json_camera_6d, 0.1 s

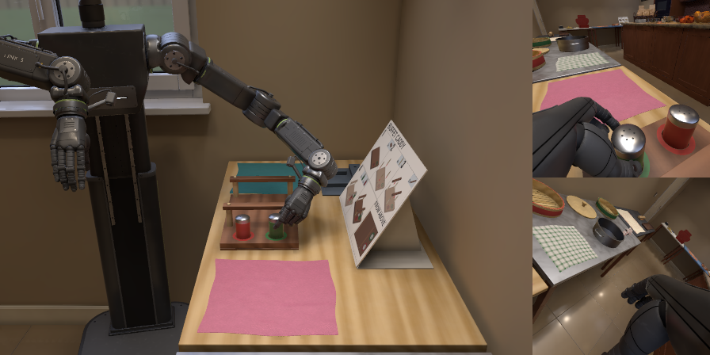R -366 -4 1010, 2 92 38, 18 37 -91, 81, tips 13 -10 103, 18 89 104, 3 90 105, -11 90 102, -24 88 86. L 31 121 1377, -58 71 40, 14 -40 91, 22, tips 13 -15 105, 13 -62 105, 6 -38 52, -9 -36 47, -18 -35 43. Base. Camera 700, -2 -92 -38
{"right": {"position": [-0.366, -0.004, 1.010], "rotation": [0.984, -0.086, 0.155, 0.176, 0.373, -0.911], "gripper": 0.081, "thumb": [0.013, -0.010, 0.103], "index": [0.018, 0.089, 0.104], "middle": [0.003, 0.090, 0.105], "ring": [-0.011, 0.090, 0.102], "little": [-0.024, 0.088, 0.086]}, "left": {"position": [0.031, 0.121, 1.377], "rotation": [-0.801, -0.584, -0.130, 0.141, -0.396, 0.907], "gripper": 0.022, "thumb": [0.013, -0.015, 0.105], "index": [0.013, -0.062, 0.105], "middle": [0.006, -0.038, 0.052], "ring": [-0.009, -0.036, 0.047], "little": [-0.018, -0.035, 0.043]}, "base": [0.000, 0.000, 0.000]}

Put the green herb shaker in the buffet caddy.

{"right": {"position": [-0.366, -0.004, 1.010], "rotation": [0.984, -0.087, 0.155, 0.176, 0.372, -0.911], "gripper": 0.081, "thumb": [0.013, -0.010, 0.103], "index": [0.018, 0.089, 0.104], "middle": [0.003, 0.090, 0.105], "ring": [-0.011, 0.090, 0.102], "little": [-0.024, 0.088, 0.086]}, "left": {"position": [0.031, 0.126, 1.379], "rotation": [-0.802, -0.583, -0.130, 0.141, -0.396, 0.907], "gripper": 0.007, "thumb": [0.014, -0.031, 0.102], "index": [0.015, -0.046, 0.102], "middle": [0.006, -0.038, 0.052], "ring": [-0.008, -0.035, 0.047], "little": [-0.018, -0.035, 0.043]}, "base": [0.000, 0.000, 0.000]}
